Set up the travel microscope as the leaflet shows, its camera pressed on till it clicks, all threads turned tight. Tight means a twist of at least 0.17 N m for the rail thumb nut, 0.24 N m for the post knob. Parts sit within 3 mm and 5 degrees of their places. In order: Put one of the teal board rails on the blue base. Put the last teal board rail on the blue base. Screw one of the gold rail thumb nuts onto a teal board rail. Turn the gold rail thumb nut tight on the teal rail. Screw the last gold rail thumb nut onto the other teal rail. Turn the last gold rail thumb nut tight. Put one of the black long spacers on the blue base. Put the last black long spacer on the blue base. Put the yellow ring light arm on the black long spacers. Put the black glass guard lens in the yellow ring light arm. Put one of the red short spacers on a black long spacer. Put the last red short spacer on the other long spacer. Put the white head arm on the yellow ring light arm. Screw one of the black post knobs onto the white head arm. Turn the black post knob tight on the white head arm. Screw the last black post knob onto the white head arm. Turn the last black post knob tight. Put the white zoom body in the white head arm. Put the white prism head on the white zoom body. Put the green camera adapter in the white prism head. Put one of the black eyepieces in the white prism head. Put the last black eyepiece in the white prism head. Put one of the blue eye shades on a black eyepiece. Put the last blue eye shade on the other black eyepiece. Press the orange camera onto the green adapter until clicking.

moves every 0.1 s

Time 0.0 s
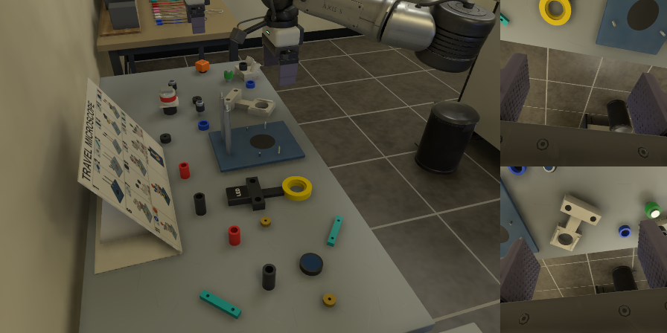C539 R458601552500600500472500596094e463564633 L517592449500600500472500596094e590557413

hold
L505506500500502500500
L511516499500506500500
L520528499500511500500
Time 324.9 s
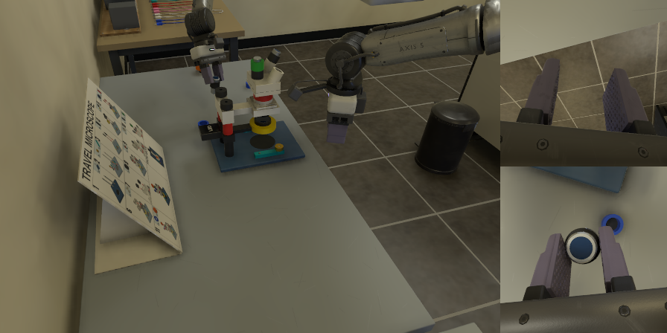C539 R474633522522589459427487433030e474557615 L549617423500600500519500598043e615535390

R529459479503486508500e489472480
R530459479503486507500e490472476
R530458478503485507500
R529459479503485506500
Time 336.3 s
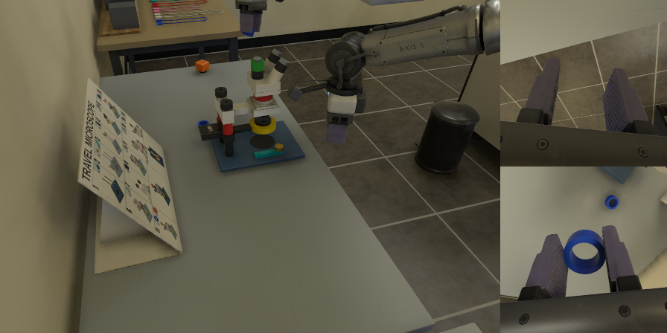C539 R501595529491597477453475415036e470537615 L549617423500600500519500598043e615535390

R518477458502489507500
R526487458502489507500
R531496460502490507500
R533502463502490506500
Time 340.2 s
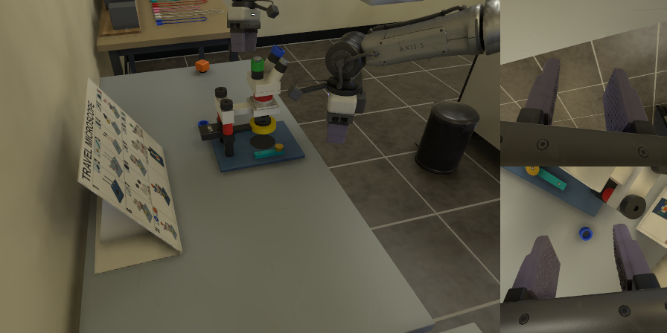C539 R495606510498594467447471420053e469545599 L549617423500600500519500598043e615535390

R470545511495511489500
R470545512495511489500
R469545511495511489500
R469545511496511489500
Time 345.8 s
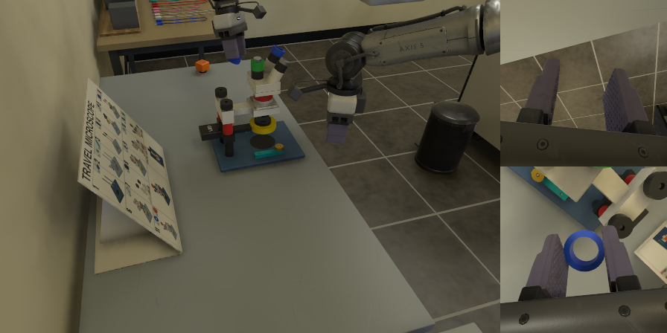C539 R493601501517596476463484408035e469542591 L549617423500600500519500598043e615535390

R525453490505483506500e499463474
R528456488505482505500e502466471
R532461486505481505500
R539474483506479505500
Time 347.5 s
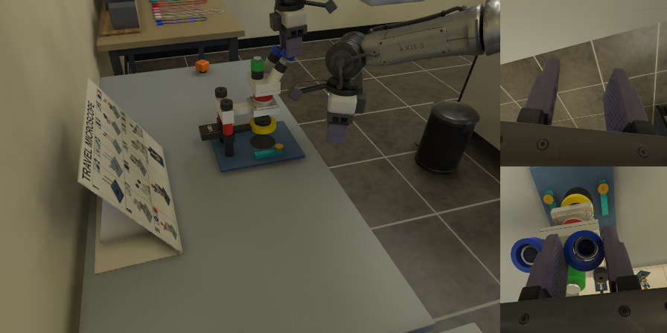C539 R527595485509600502527500404035e479531550 L549617423500600500519500598043e615536390

R496507499
R497507499
R497506499
R496506499
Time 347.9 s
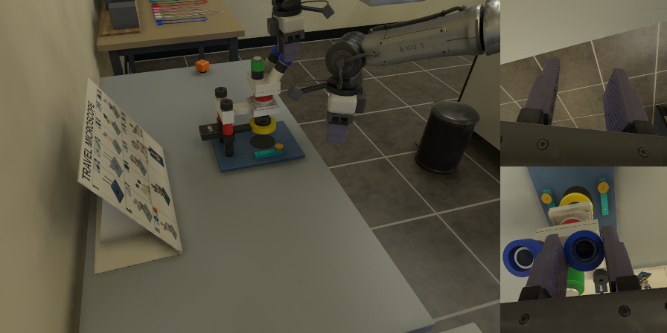C539 R526598485509600502527500404035e479532550 L549617423500600500519500598043e615536390

hold
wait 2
R500500500500500500525
hold
hold
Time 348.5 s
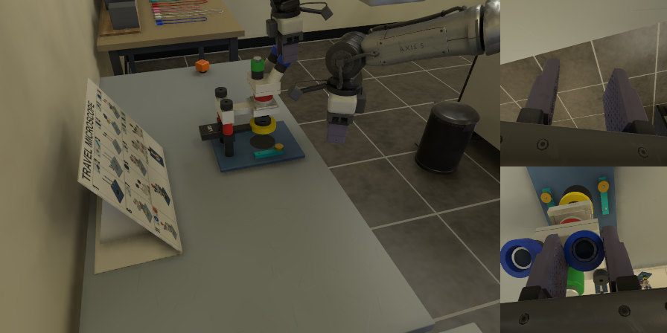C539 R526598485509600502527500404038e479533551 L549617423500600500519500598043e615536390

hold
hold
hold
R500494500
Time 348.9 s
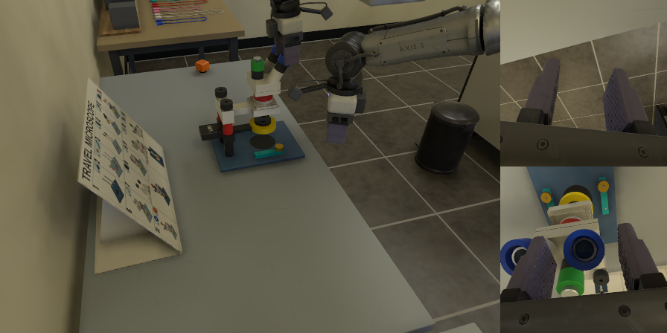C539 R526598485509600502527500404060e479533551 L549617423500600500519500598043e615536390

R498482501
R492476510500502501500
R483480527500505501500
R477488541501507501500
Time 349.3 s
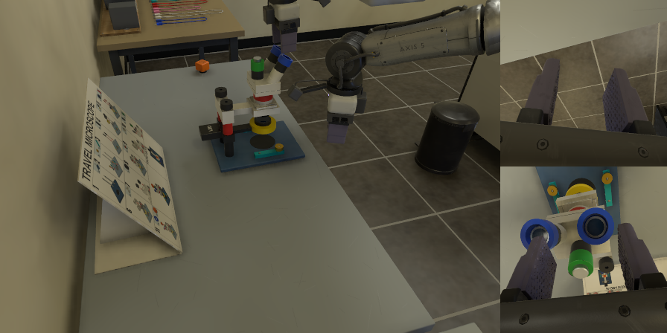C539 R522590489508600502524500403060e476528557 L549616423500600500519500598043e615536390

R474493548501509501500e483488550
R474498549501509501500e485490554
R474503549501509501500e488495555
R474509548501509500500e492502554
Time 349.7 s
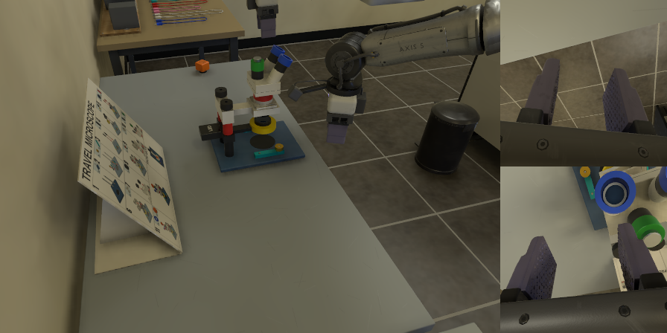C539 R511589510506600502511501401060e470524578 L549617423500600500519500598043e615535390

R475515547501509501500e494505555
R476520546501509501500e498508551
R477524544501509501500
R477526543500509501500
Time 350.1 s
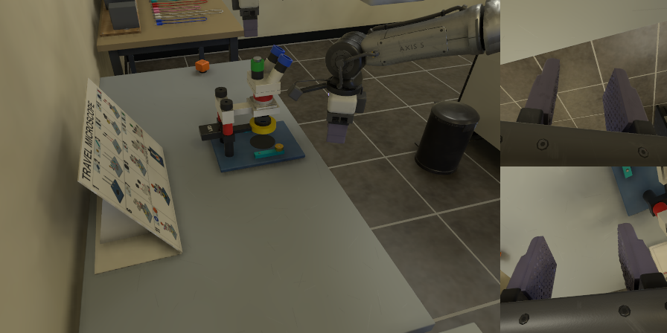C539 R501597529506600502498502400060e468528601 L549616423500600500519500598043e615535390

R476527543500509501500
R477526543501509501500
R477526543501509501500
R477527543500509501500
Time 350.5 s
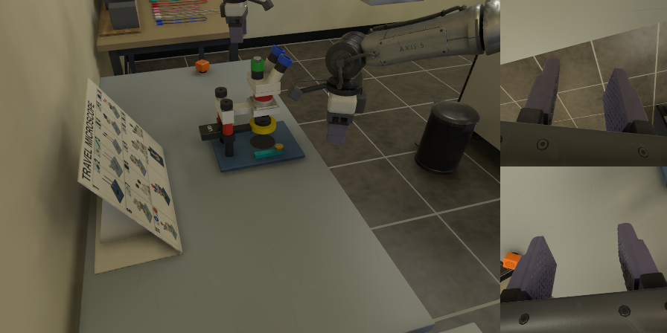C539 R492607545505600501486502401060e472534621 L549617423500600500519500598043e615535390

R477527543500509501500e516509542
R477526543501509501500e517508539
R476526543500509501500e518507535
R477527543500509501500
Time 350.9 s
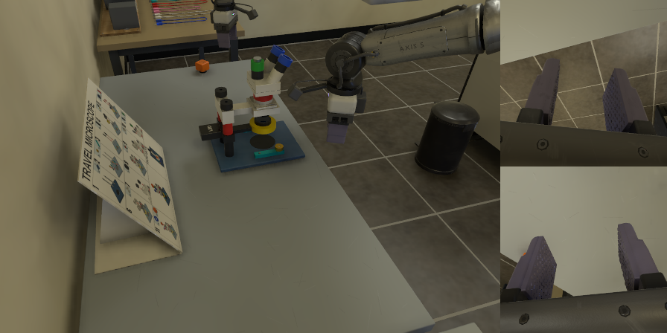C539 R482618563504600501473502404060e479537638 L549616423500600500519500598043e615535390

R477526543500509501500
R476526543500509501500
R477526543500509501500
R477526543501508501500
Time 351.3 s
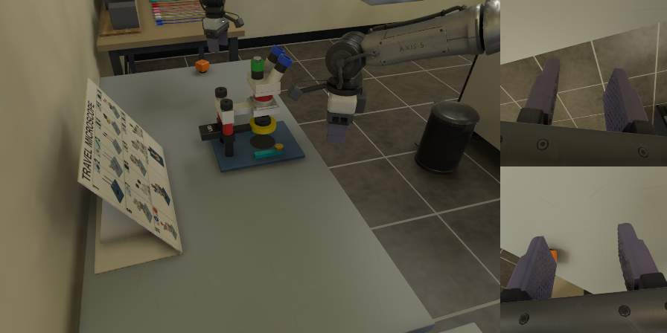C539 R471631583503600500459501409060e487541650 L549617423500600500519500598043e615535390

R477526543501508501500
R477526543500509501500e511506512
R477526543500509501500e509504510
R476526543500509502500
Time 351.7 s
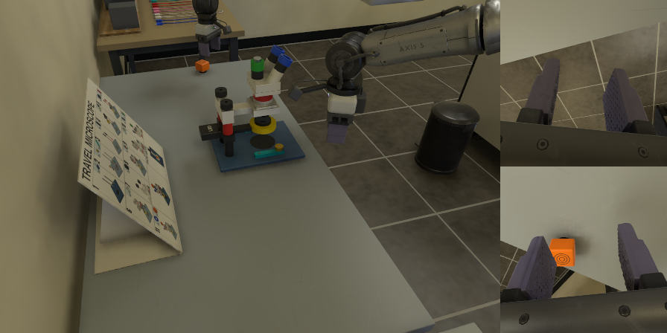C539 R461642601502600500448501415060e492544656 L549617423500600500519500598043e615535390

R477526543500509502500
R478525541500509501500
R480523537500508501500
R484518530500506501500
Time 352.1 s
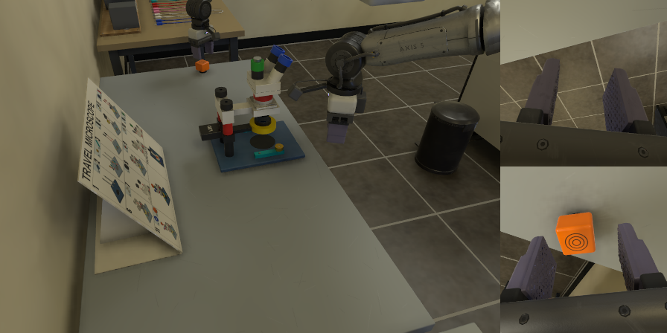C539 R451652618501600500438500422060e494548657 L549616423500600500519500598043e615536390

R488513522500504501500
R492508513500503501500
hold
hold
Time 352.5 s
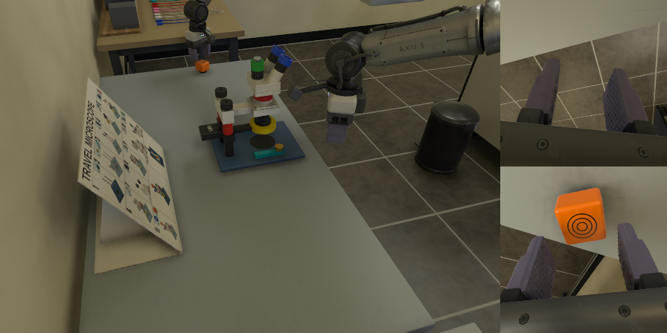C539 R448656625500600500434500425060e494551657 L549617423500600500519500598043e615536390

hold
R503508498500498500500
R505516496e495507492
R505522495500498499500e493510488
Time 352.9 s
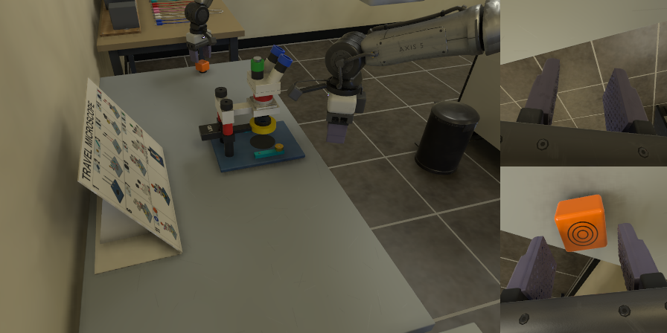C539 R449659624500600500435500424060e493552655 L549617423500600500519500598043e615535390

R502522497
R500520499
R500517500
R500510501
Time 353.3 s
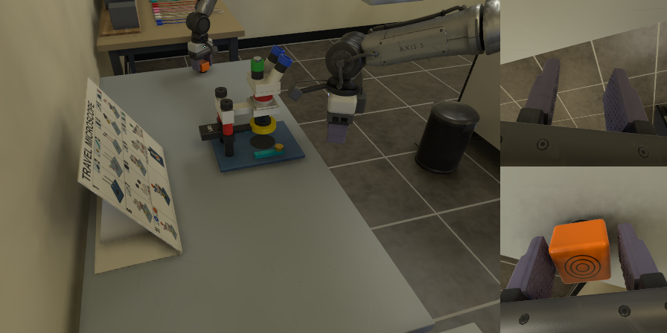C539 R450668623501600500436500423060e491557651 L549617423500600500519500598043e615535390

hold
hold
R500500500500500501460
R500500500500500501460
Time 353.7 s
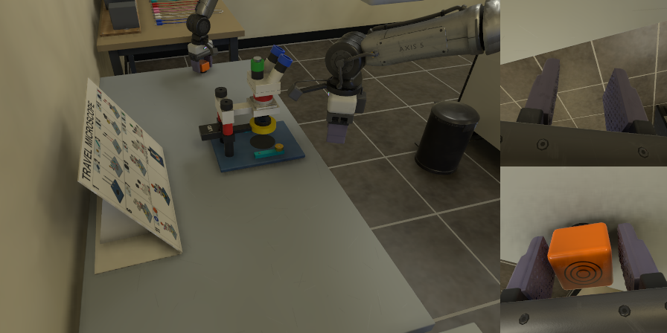C539 R449669623500600500436500423060e491558651 L549617423500600500519500598043e615535390

R500500500500500500460
hold
R500500500500500500460
R500500500500500500460
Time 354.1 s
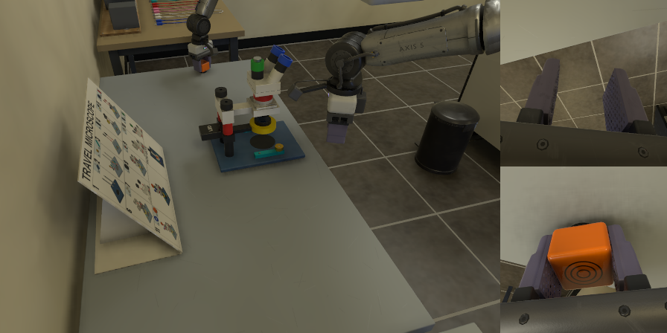C539 R449669623500600500436500423044e492558651 L549617423500600500519500598043e615535390

R500500500500500500490
R500500499500500500490
R500500499500500500490
hold
R500500500
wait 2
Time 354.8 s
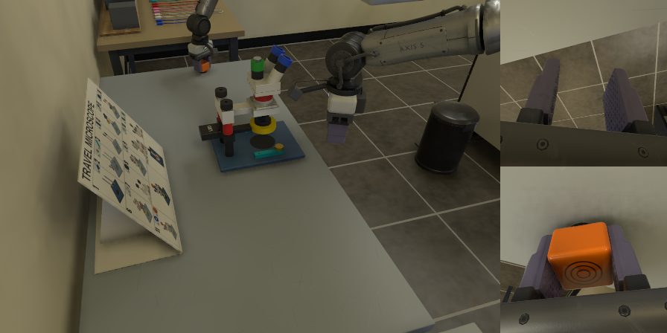C539 R449669623500600500436500423043e491558651 L549617423500600500519500598043e615535390

R501488499
R503477495
R507470482500502500500
R512470468500504500500
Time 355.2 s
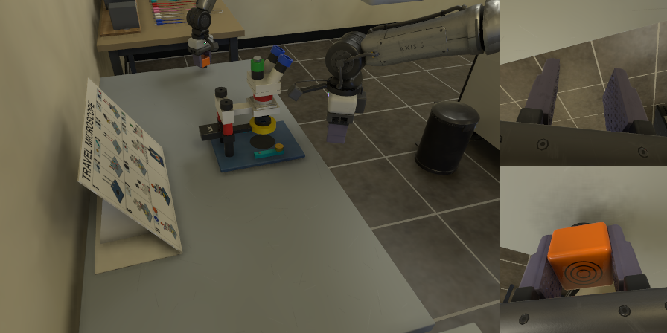C539 R451661620500600500435500424043e493553654 L549617423500600500519500598043e615535390

R516471459500506500500e495484500
R517472457500506499500e493487496
R517472457500506499500e493489495
R517471457500505500500e493491494
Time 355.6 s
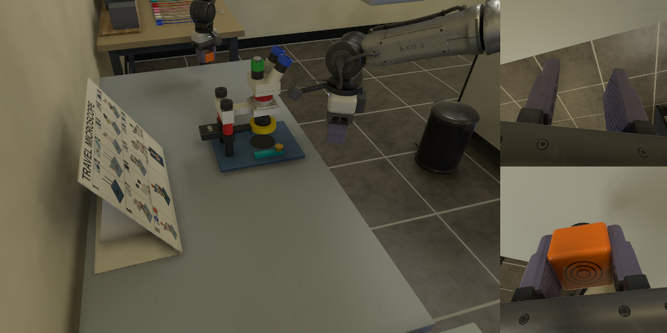C539 R458649602500600500429500430043e490547653 L549616423500600500519500598043e615535390

R518472457500505500500e491492491
R518472457500506499500e489492488
R517472456500506499500e488494486
R517471457500506500500e487493484
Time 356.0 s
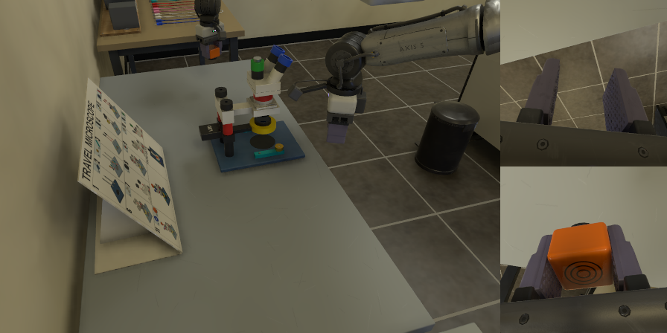C539 R465638587500600500424500435043e486544649 L549617423500600500519500598043e615535390

R518471457500506500500e485492480
R517471457499505500500
R517472457500505499500
R517472457500506499500
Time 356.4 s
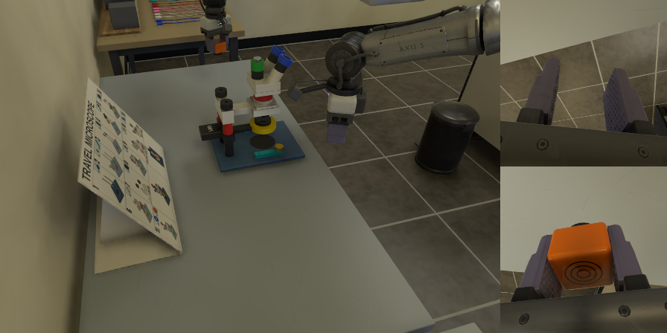C539 R473625567500600500419500442043e480542639 L549617423500600500519500598043e615536390

R518472457500506500500
R518471457500505500500e484491467
R517471457500505500500e484488462
R517471457500506500500
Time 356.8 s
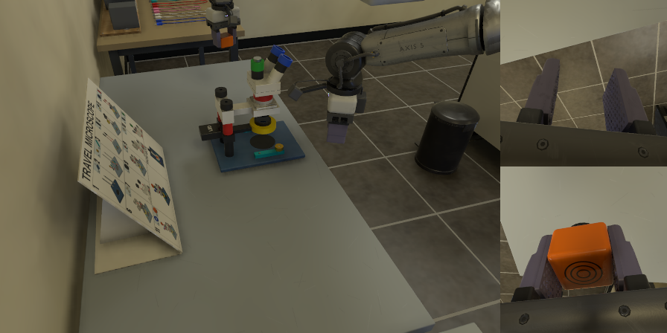C539 R480614551500600500415500448043e473538625 L549617423500600500519500598043e615535390

R517472457499506500500
R517472457499505499500
R517472457500505499500
R517472457500506500500e493486454
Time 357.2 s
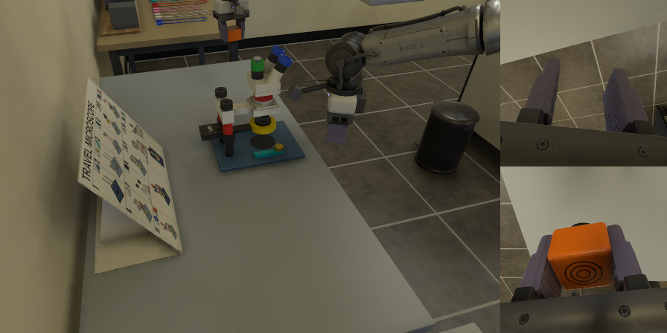C539 R488601531500600500410500456043e469534607 L549617423500600500519500598043e615535390

R518475455500506500500e496485452
R519479454500506500500
R520484452500506500500
R520488452499505500500
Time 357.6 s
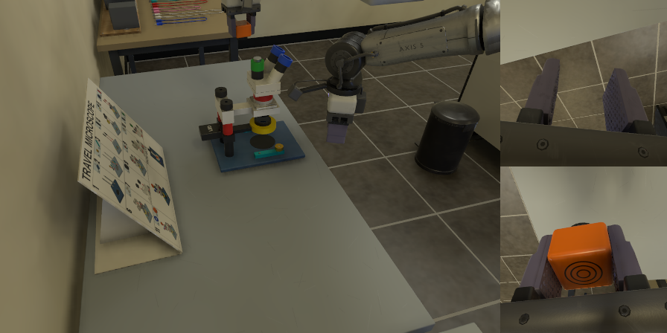C539 R496592511500600501407500464043e468529586 L549617423500600500519500598043e615535390

R519493453499505500500
R518498457500505500500
R515501463500504500500
R512503470499503500500e509503469
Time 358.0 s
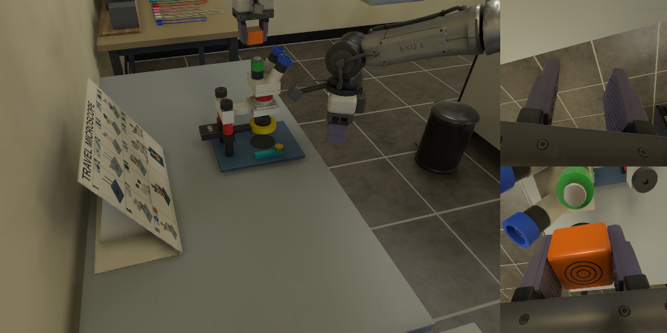C539 R504590493500600501404500471043e472531567 L549617423500600500519500598043e615535390

R508506480499502500500e507502479
R504509489
R501506496500501500500
hold
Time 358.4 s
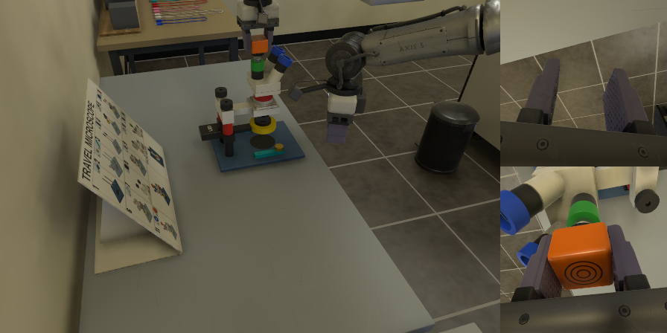C539 R506593487500600500404500473043e474532561 L549617423500600500519500598043e615535390

R500500500
hold
hold
R500504500
R500509500
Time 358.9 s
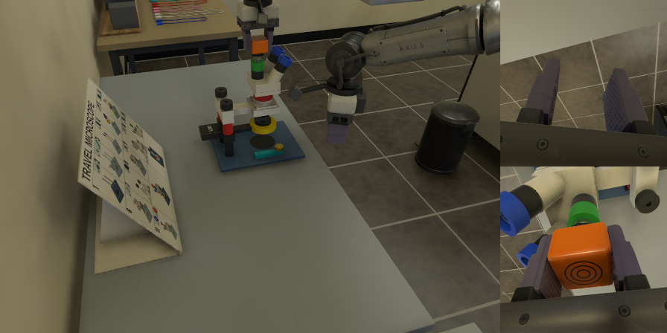C539 R506594487500600500404500473043e474532561 L549617423500600500519500598043e615535390

R500511500
R500509500
R500507500
R500506500
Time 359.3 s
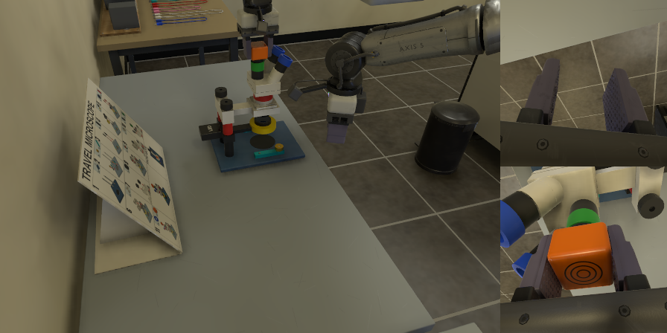C539 R506597487500600500404500473043e474535561 L549617423500600500519500598043e615535390

R500508500
R500510501
R500513501
R500516501
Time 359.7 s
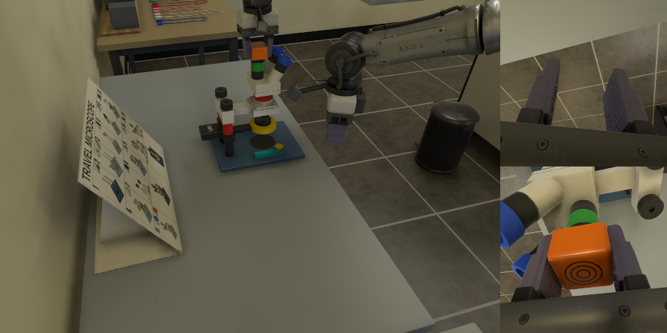C539 R506598487500600500404500473043e474535561 L549617423500600500519500598043e615535390

hold
hold
R500512500
R500509501
R501505501
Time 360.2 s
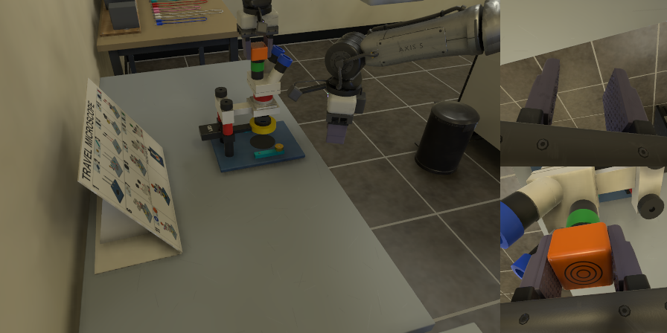C539 R506598487500600500404500473043e474535561 L549617423500600500519500598043e615535390

R500502500
R500498500
R500496500
R500495500
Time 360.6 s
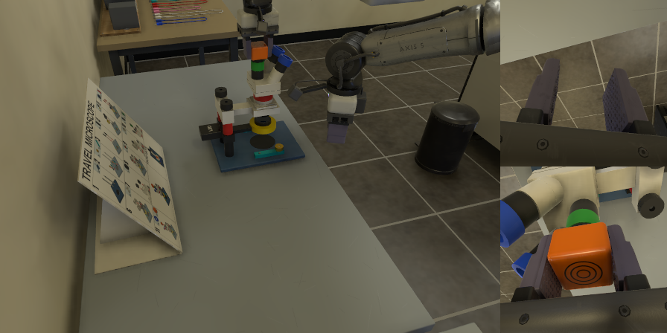C539 R506597487500600500404500473043e474535561 L549617423500600500519500598043e615535390

hold
hold
hold
R500502500
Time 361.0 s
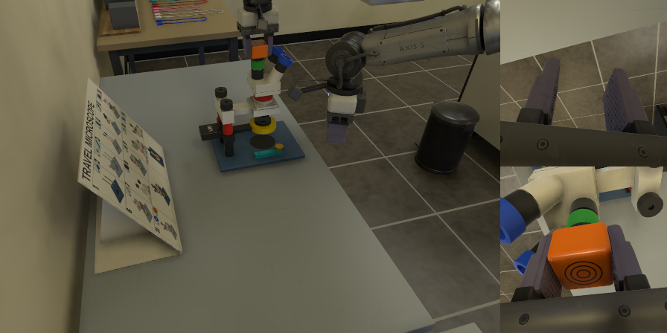C539 R506596487500600500404500473043e474534561 L549616423500600500519500598043e615535390

R500504500
R500504500
hold
hold
R500500500500500500512
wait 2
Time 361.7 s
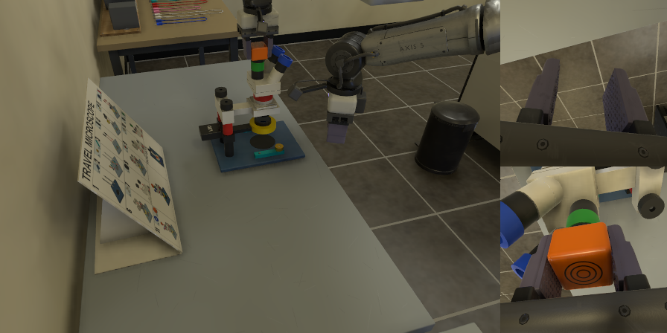C539 R506598487500600500404500473043e474535561 L549616423500600500519500598043e615535390

hold
hold
hold
R500498500
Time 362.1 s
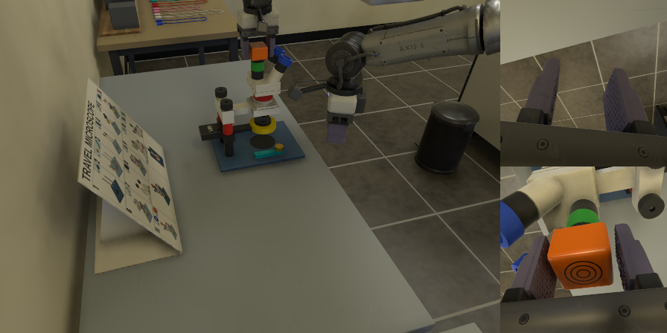C539 R506598487500600500404500473055e474535561 L549617423500600500519500598043e615535390

R500487500
R499476502
R496470514e495477515
R492471529e491478530
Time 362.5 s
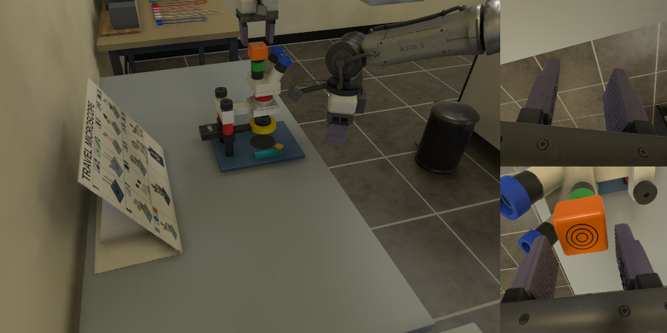C539 R506589489500600500404500473055e473530564 L549616423500600500519500598043e615535390

R487478544e489483544
R486486551
R485493554
R485495554
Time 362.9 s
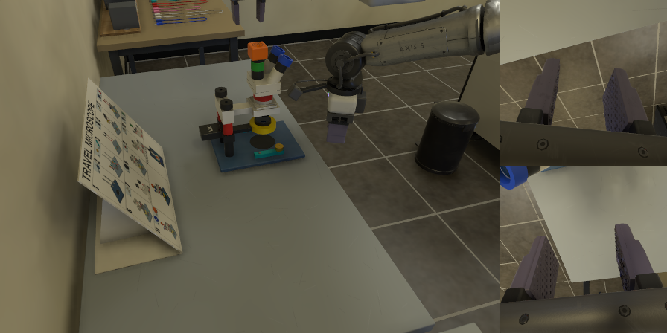C539 R500582509500600500404500473055e469525584 L549616423500600500519500598043e616536390

R486498550
R488499544
R491500533
R494500523e503497525
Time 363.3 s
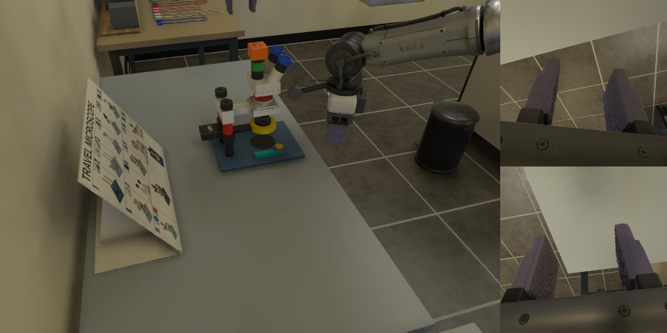C539 R494581529500600500404500473055e469524605 L549617423500600500519500598043e615536390

R497501512
R498500504
hold
hold
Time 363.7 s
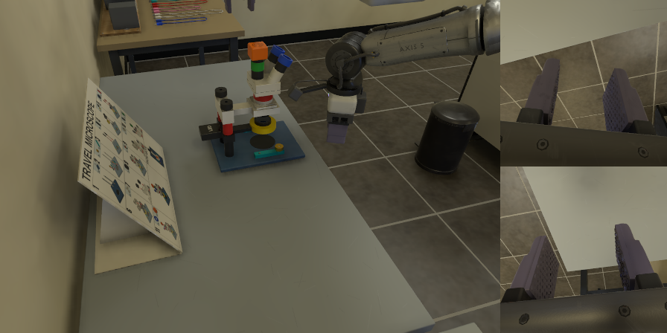C539 R494581531500600500404500473055e469524608 L549617423500600500519500598043e615536390

hold
hold
hold
hold
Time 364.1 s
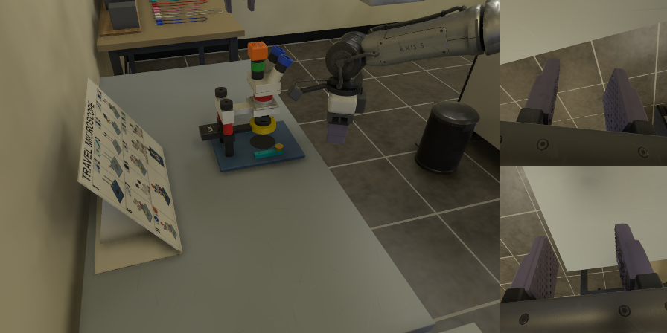C539 R494581531500600500404500473055e469524608 L549617423500600500519500598043e615536390

hold
hold
